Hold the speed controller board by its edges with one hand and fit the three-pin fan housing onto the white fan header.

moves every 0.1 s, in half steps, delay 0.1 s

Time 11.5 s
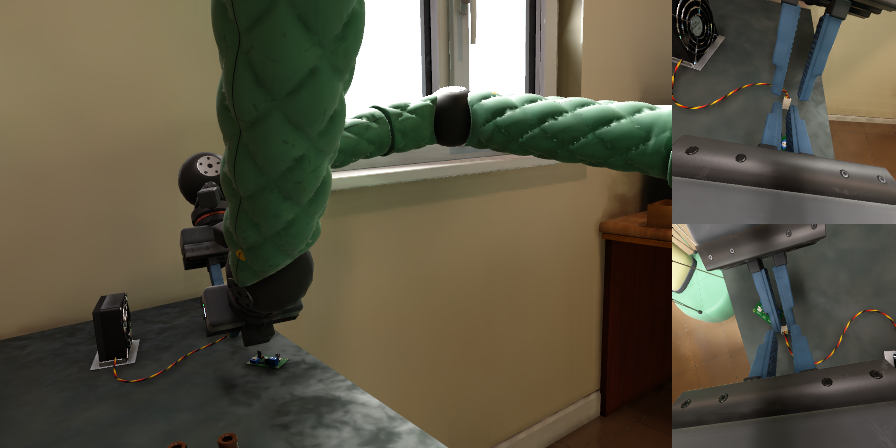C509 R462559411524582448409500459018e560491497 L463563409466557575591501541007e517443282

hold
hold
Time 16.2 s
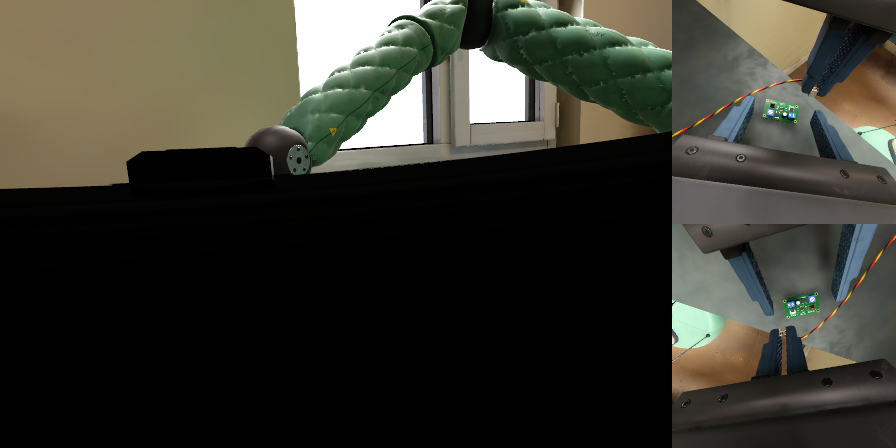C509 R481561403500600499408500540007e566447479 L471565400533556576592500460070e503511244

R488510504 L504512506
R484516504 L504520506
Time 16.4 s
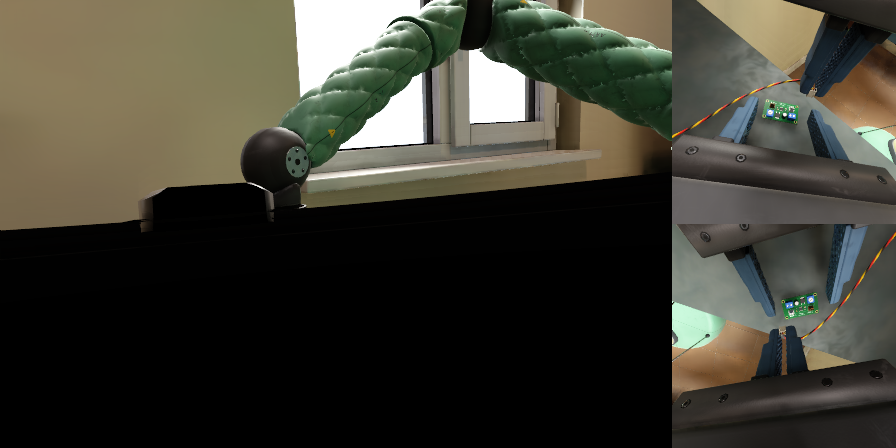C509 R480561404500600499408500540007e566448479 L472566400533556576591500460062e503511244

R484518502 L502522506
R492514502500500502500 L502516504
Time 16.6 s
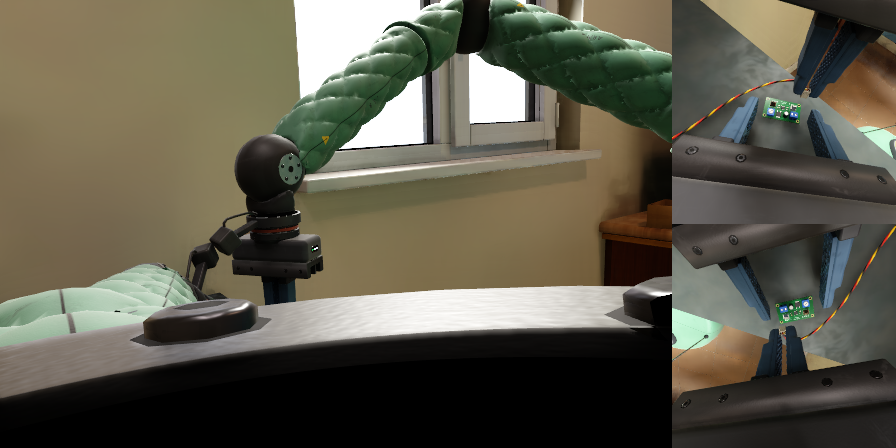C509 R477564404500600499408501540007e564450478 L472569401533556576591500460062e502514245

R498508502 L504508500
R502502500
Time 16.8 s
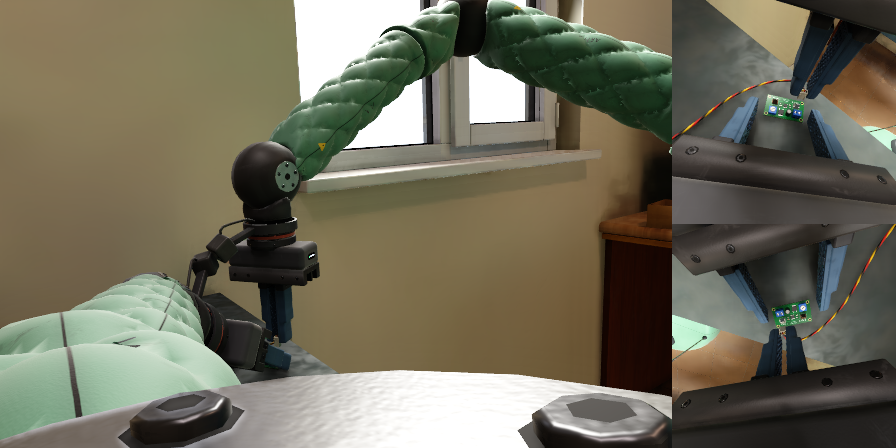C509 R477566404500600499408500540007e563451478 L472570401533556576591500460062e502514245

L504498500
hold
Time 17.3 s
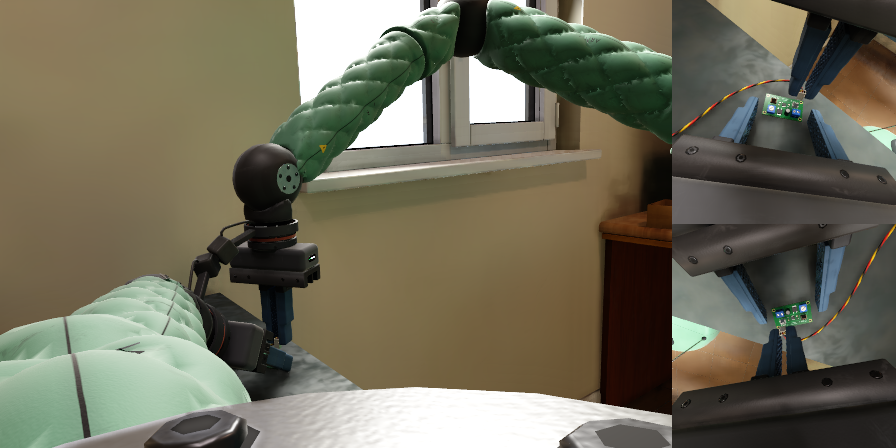C509 R477566404500600499408500540007e563451478 L472570401533556576591500460062e502515245

L502498500500500500460
L502498502500500500490
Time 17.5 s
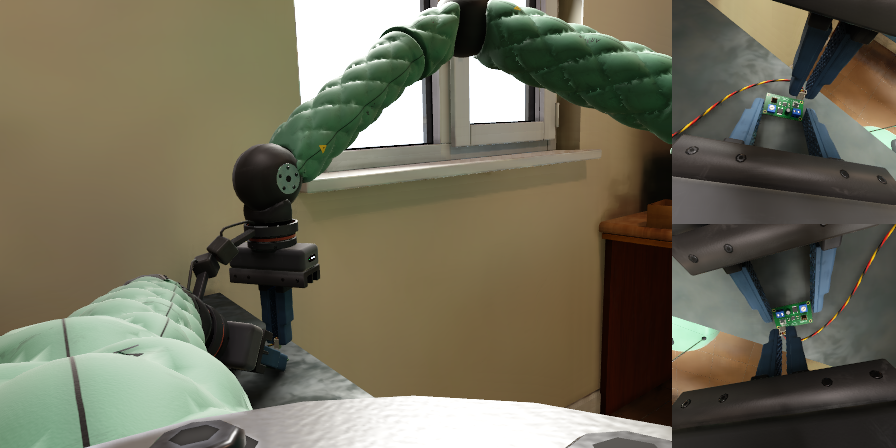C509 R477566404500600499408500540007e563451478 L472570401533556576591500460049e502515245

L502498502500500500490
L502498500500500500490
hold
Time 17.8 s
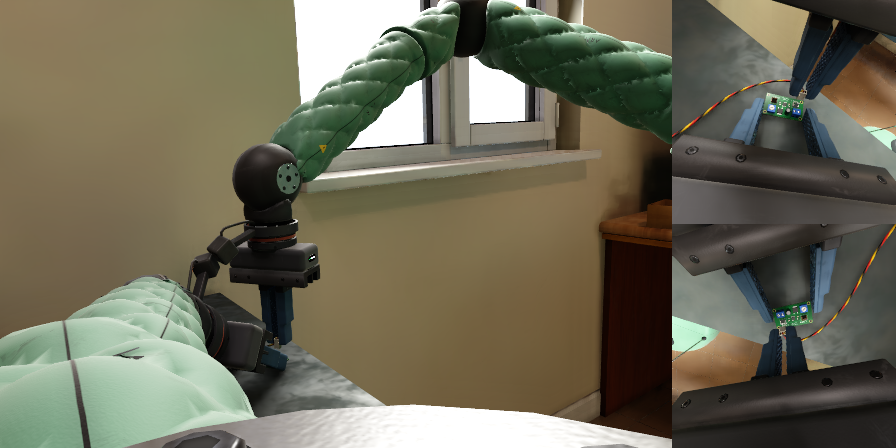C509 R477566404500600499408500540007e563451478 L472570401533556576592500460049e502515245

hold
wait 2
R502500500502502500500
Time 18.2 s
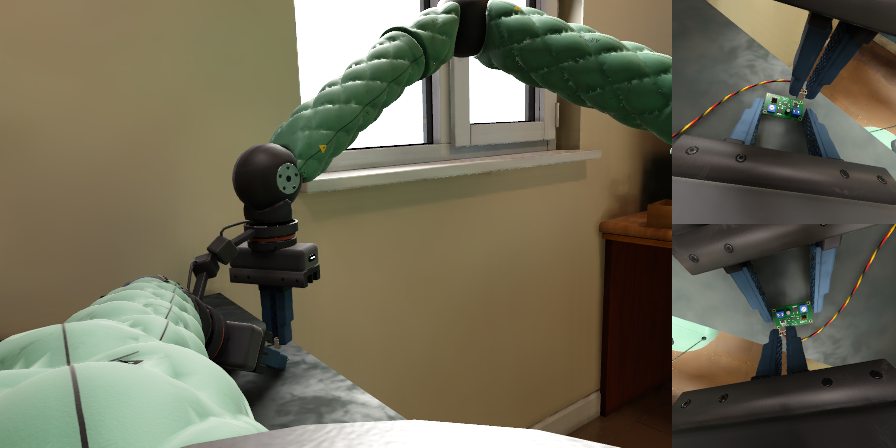C509 R477566404500600499408500540007e563451478 L472570401534555576592500460049e502515245

R502502500
R502502500502502500500
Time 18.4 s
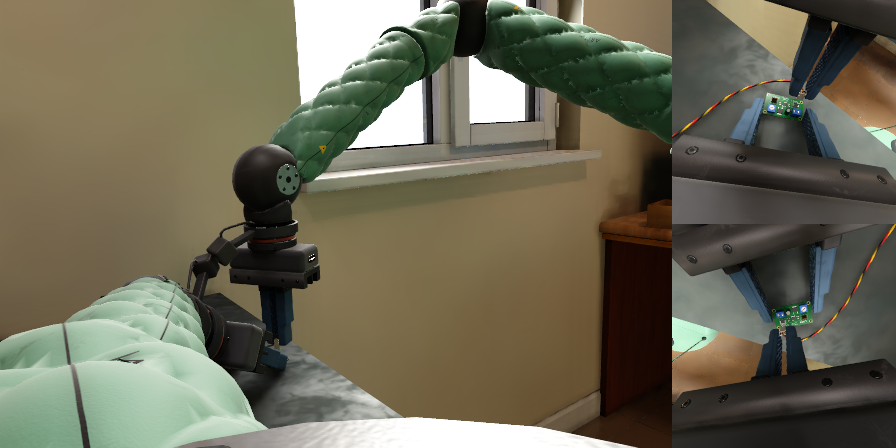C509 R477566404500600500409500541007e563451477 L472570401533555576592500460049e502515245

hold
hold
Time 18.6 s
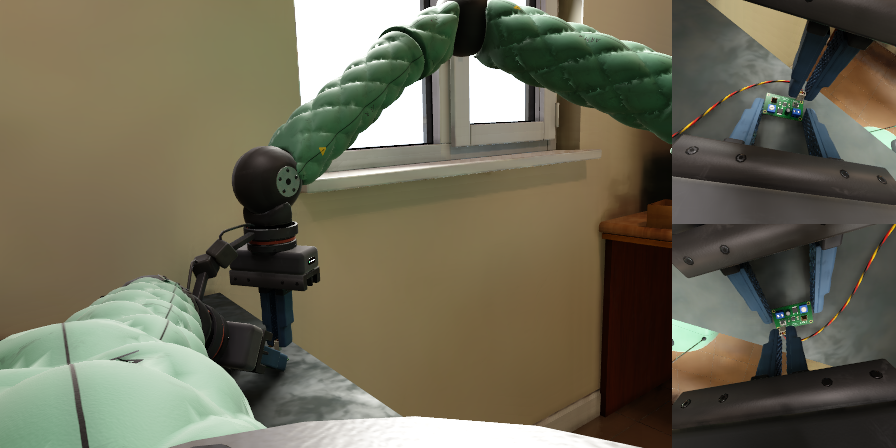C509 R477567404500600501409500541007e562451477 L472570401534555576591500460049e502515245

hold
R500500500
hold
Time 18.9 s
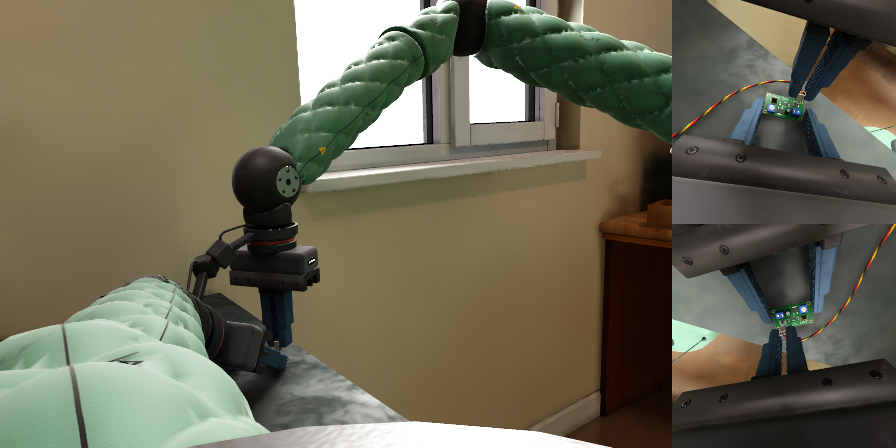C509 R477567404500600501409499541007e562451477 L472570401534555576591500460049e502515245

R502500500
R502500500
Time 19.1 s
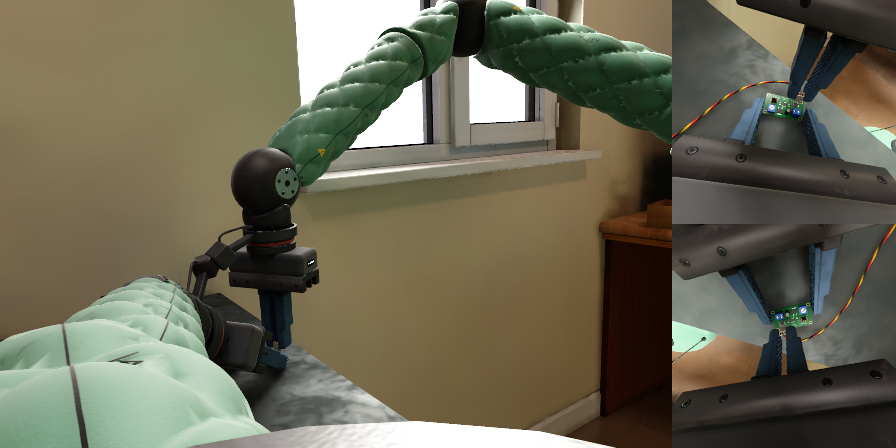C509 R477567404500600501409500541007e562451476 L472570401534555576592500460049e502515245

R502502502
R502502502
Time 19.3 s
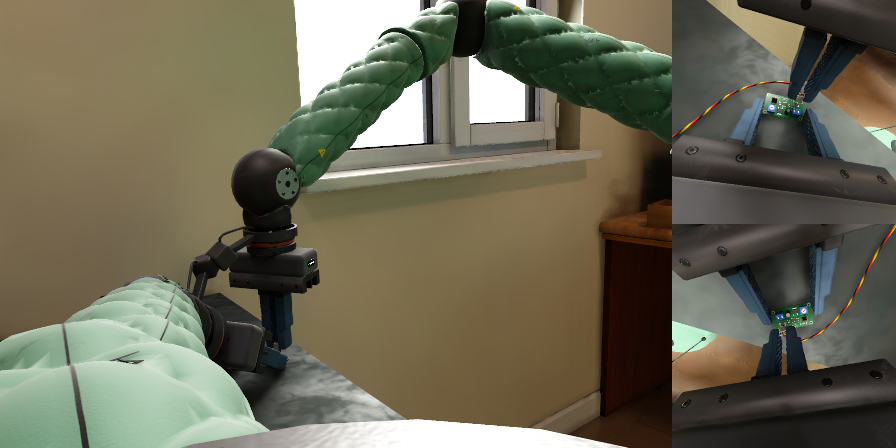C509 R477568404500600501409500541007e562451477 L472570401533555576592500460049e502515245

R502502502
R502504502
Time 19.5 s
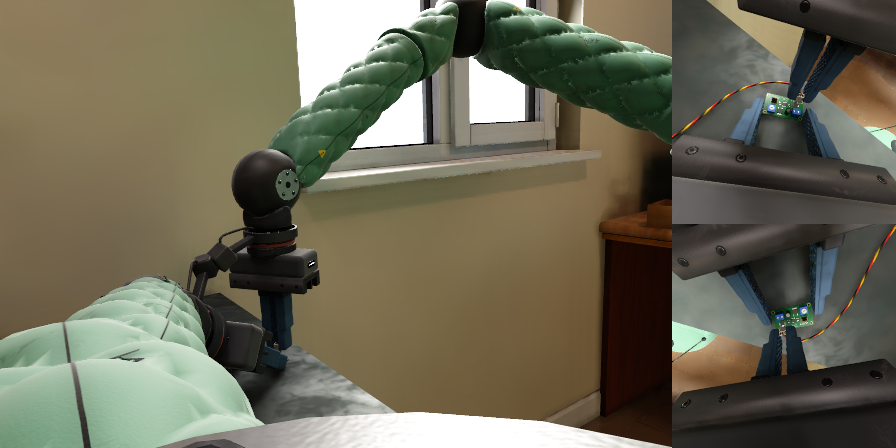C509 R477568404500600500409500541007e562451477 L472570401533556576592500460049e502515245

hold
R502502502
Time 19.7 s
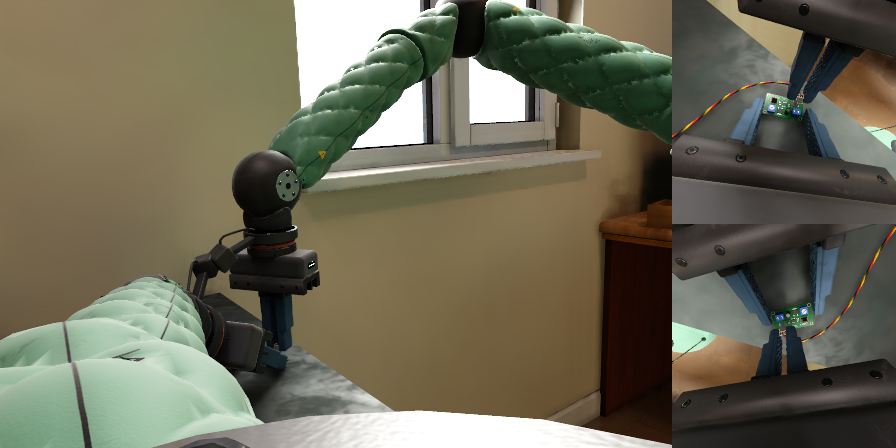C509 R477568404500600500409500541007e562451477 L472570401533555576592500460049e502515245

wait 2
R502504502
R502508502
R502510502
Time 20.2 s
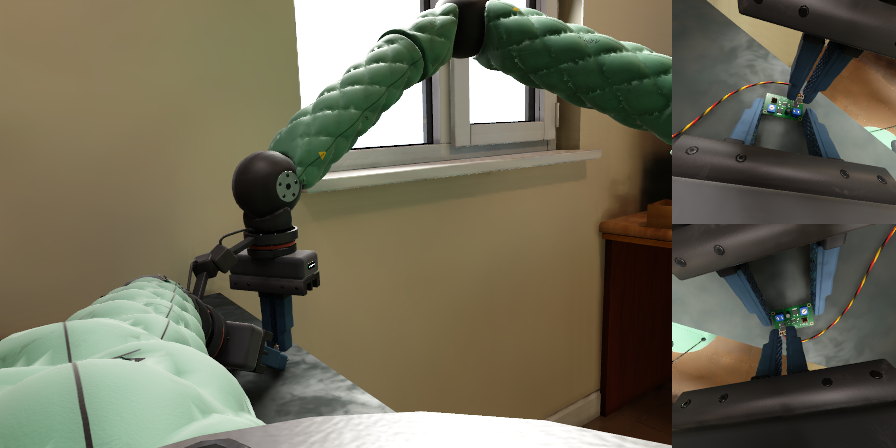C509 R477568404500600500409500541007e562451477 L472570401533556576592500460049e502515245

R502510502
R502512502
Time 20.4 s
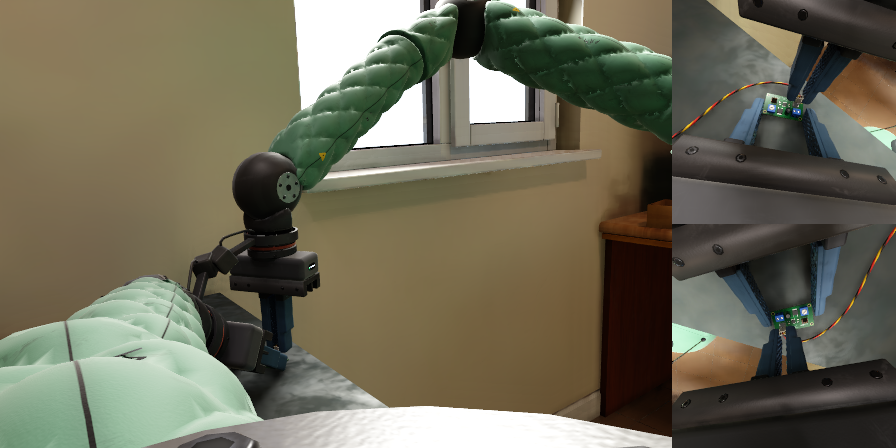C509 R477569404500600500409500541007e562452477 L472570401533556576592500460049e502515245

R502514502
R502514502
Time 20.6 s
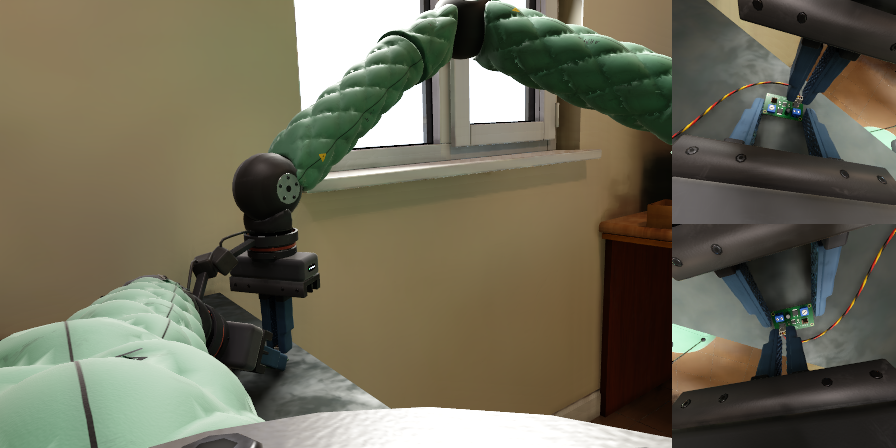C509 R477570404500600500409500541007e561452477 L472570401533555576592500460049e502515245

R502510502
R502512502
R502510502
R502506502
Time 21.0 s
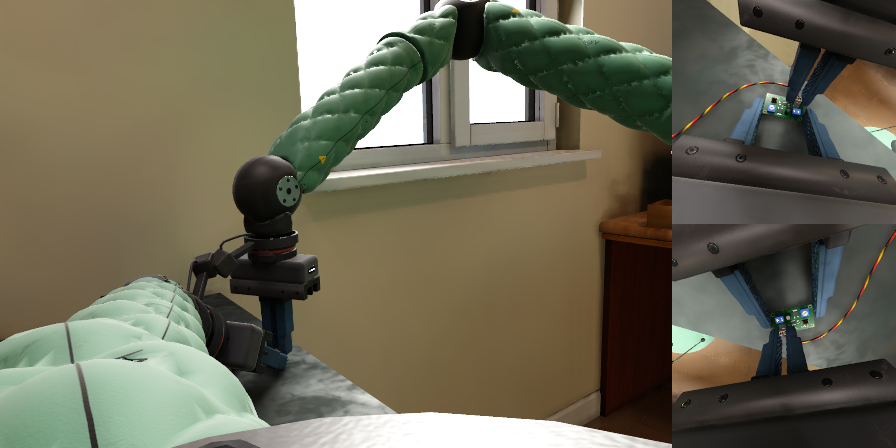C509 R477570404500600500409500541007e561452477 L472570401533555576592500460049e502515245

R502502502
R502498502
R502494502
hold
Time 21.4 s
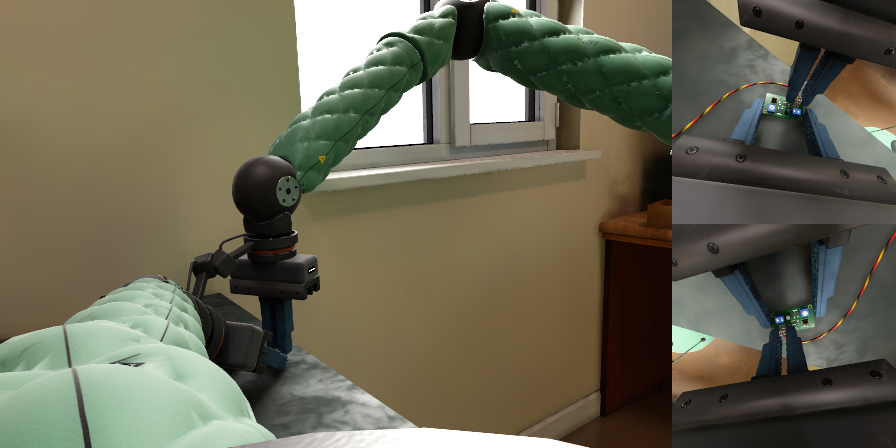C509 R477570404500600500409500541007e561452477 L472570401533555576592500460049e502515245

L504498500
hold
R502494500
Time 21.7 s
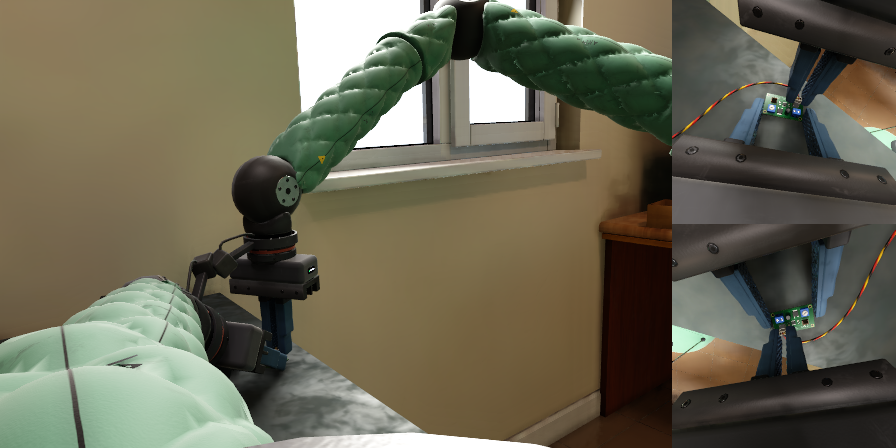C509 R477570404500600501409500541007e561452477 L472570401533555576592500460049e502515245

hold
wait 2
R502498502500500500510 L502498500498500502515
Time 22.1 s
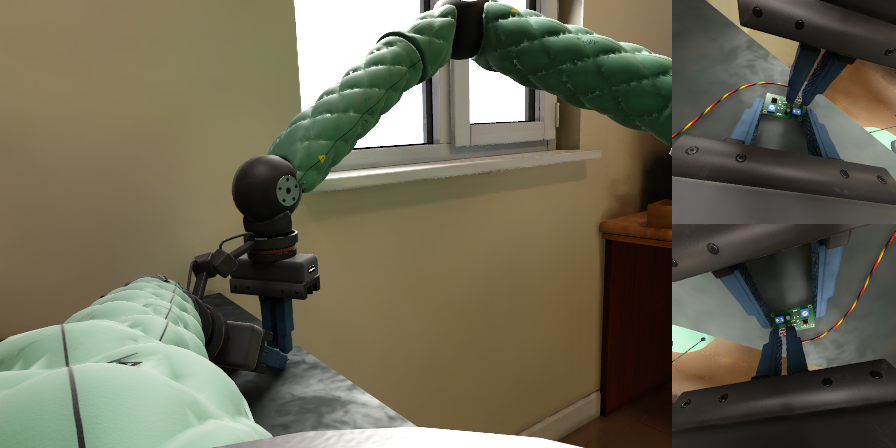C509 R477569404500600501409500541007e561452476 L472570401533555576592500460049e502515245

hold
R502498500
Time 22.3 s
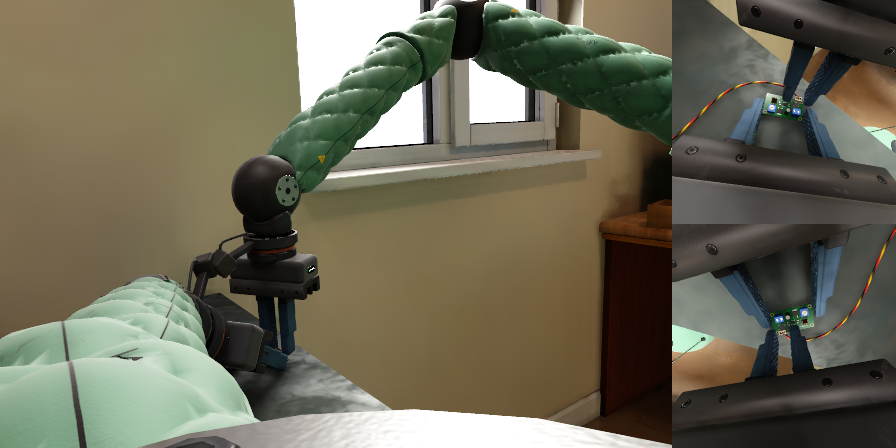C509 R477569404500600501409500541017e561452476 L472570401533556576592500460051e502515245

hold
R502496500 L502496500
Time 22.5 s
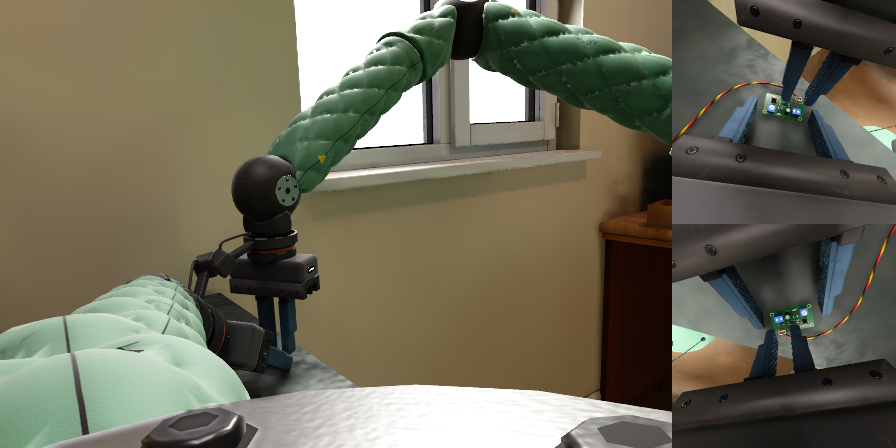C509 R477569404500600501409500541017e561452476 L472570401533556576592500460064e502514245

R502486502 L500488494
R502470502 L496474486
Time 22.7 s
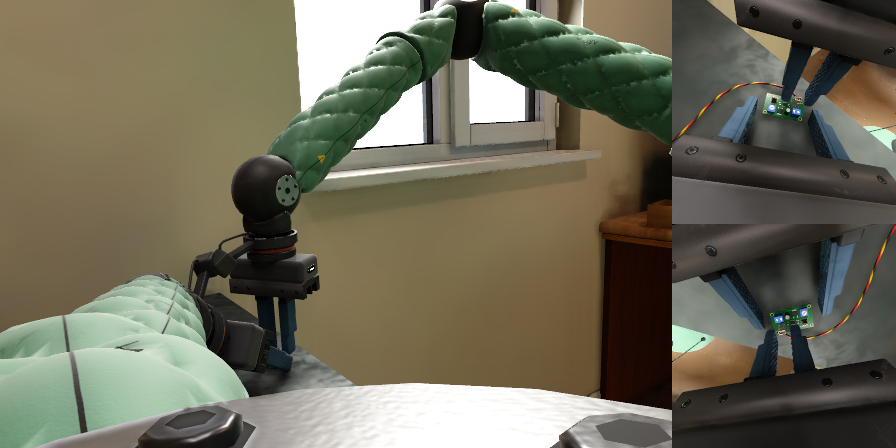C509 R477569404500600501409500541017e561452476 L472570401533556576592500460064e502514245

R504448504 L491458474
R506434508500500500513 L487448466e505514482
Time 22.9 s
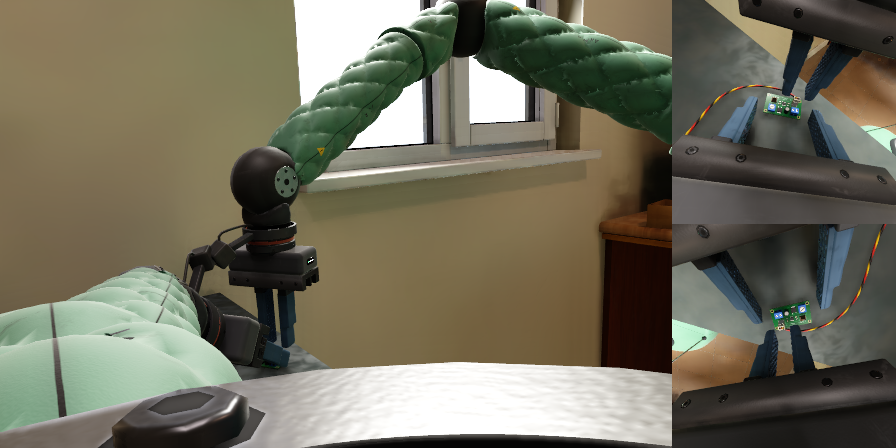C509 R477565405500600501409500541017e562451477 L471567399533556576592500460064e503513244

R508436510 L487448466
R506442512 L487454470
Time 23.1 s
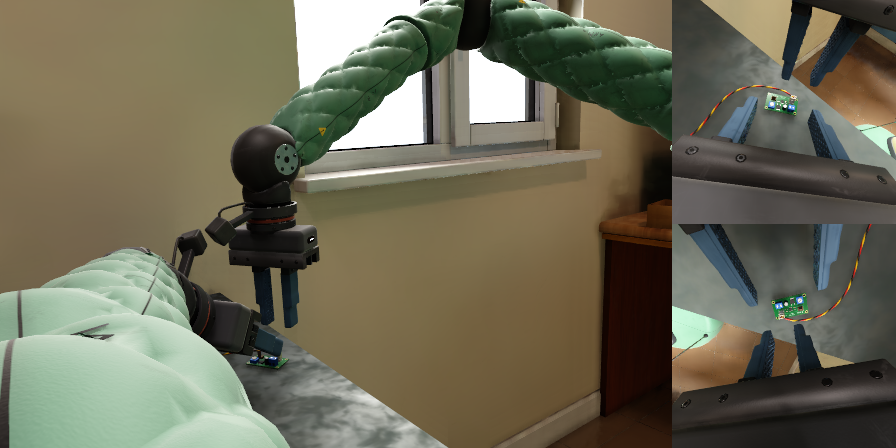C509 R477558405500600501409500541030e565448478 L469561395533556576592501460064e504513240

R506460510 L491466480
R504476506 L496480488
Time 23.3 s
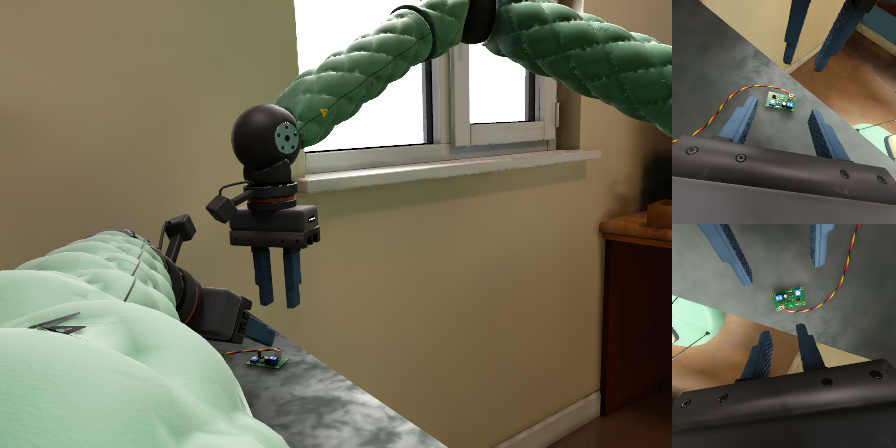C509 R478552407500600501409500541030e568445480 L468556392533556576592501460064e505512237

R502488502
hold
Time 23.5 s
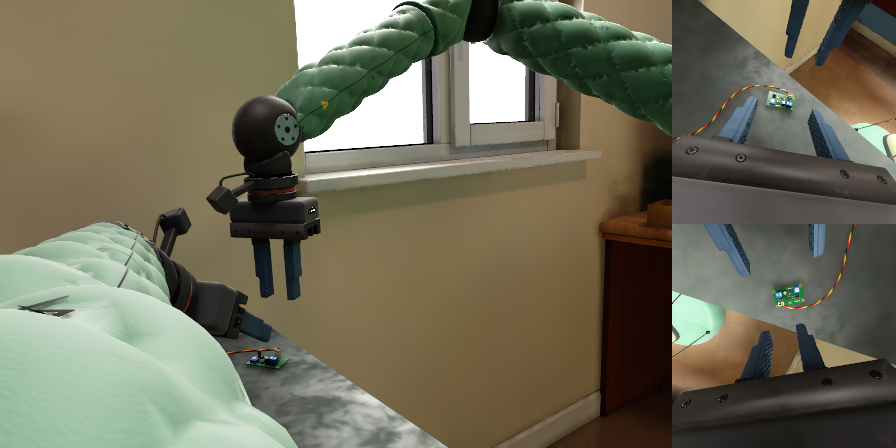C509 R478551407500600501409500541030e569444480 L467556391533556576592500460064e506512237

L502496502
hold
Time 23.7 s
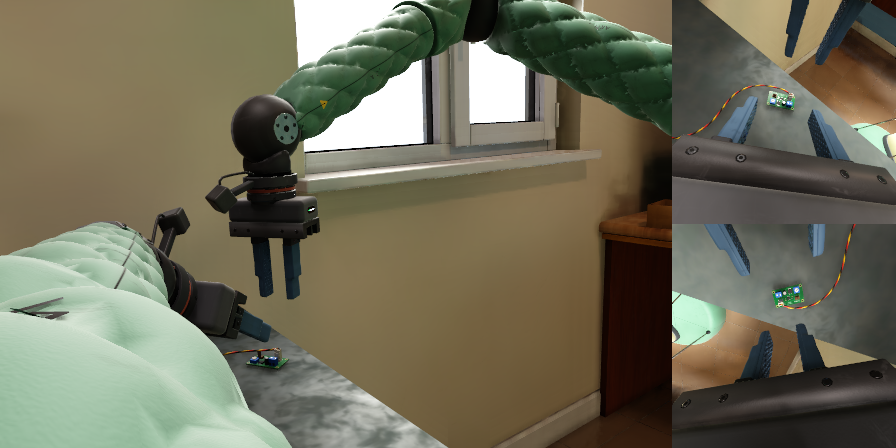C509 R478551407500600501409500541030e569444480 L467556391533556576592500460064e506512236

hold
hold
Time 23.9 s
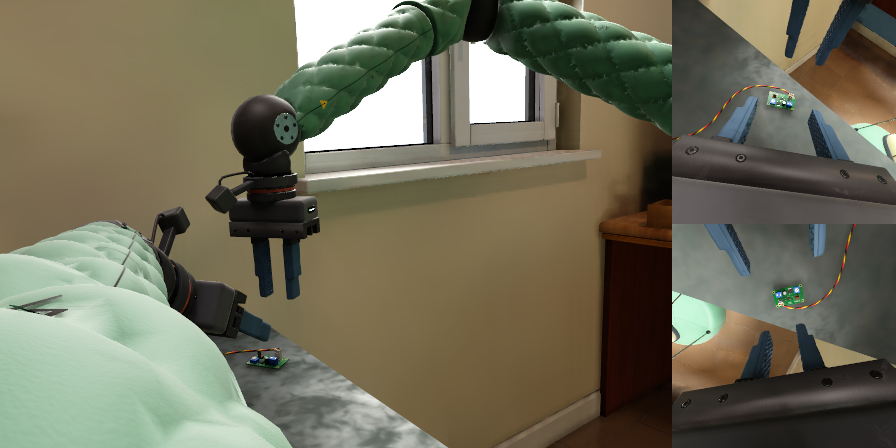C509 R478551407500600501409500541030e569444480 L467555391533556576592500460064e506511236

hold
hold
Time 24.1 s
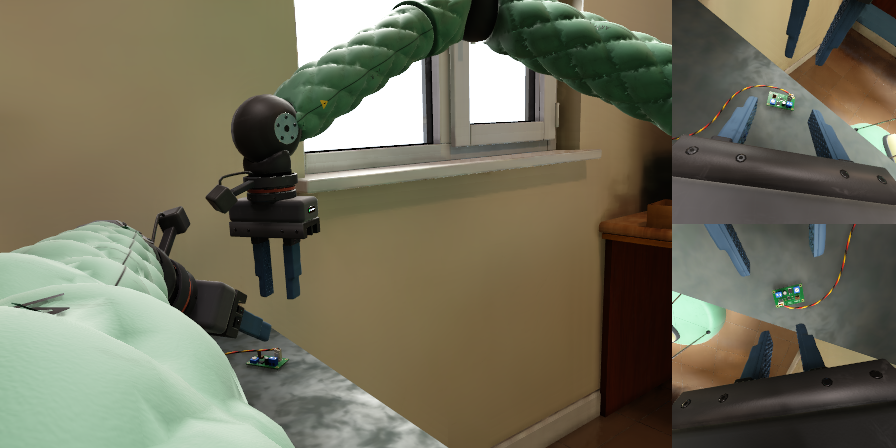C509 R478551407500600501409500541030e569444480 L467555391533556576592500460064e506511236

hold
hold
